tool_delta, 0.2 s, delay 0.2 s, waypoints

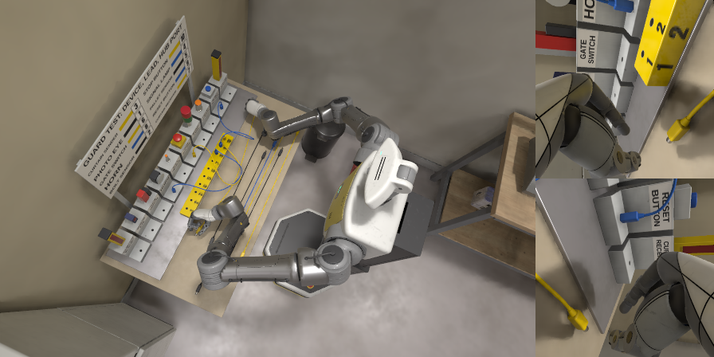R 93 1504 920, 24 71 66, -93 -4 37, 13, tips 15 30 134, 17 71 136, 7 47 80, -11 44 71. L -169 1503 268, -31 71 -63, 92 4 -40, 13, tips 15 -30 135, 16 -71 136, 7 -47 80, -11 -44 71. Base. Camera 1580, 10 94 33, 99 -10 0

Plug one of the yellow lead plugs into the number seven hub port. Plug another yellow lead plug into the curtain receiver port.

R513498517500500500501t500499500i500500500m500500500r500500500 L524501511507499508501t500501500i500500500m500500499r500500500 B500499500
